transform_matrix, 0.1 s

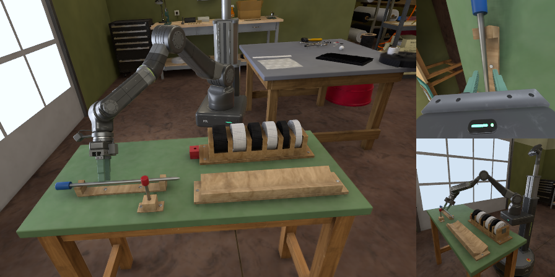R 793 -277 52, 55 15 -82, -79 -21 -57, 32. Base. Camera 1356 231 580, -83 -21 -51, -21 98 -5
matrix: 0.254 -0.793 0.554 0.793 -0.967 -0.208 0.146 -0.277 -0.001 -0.573 -0.820 0.052; gripper: 0.032
base: 0.000 0.000 0.000

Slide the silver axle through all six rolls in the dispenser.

matrix: 0.255 -0.792 0.555 0.803 -0.967 -0.209 0.146 -0.274 0.000 -0.574 -0.819 0.038
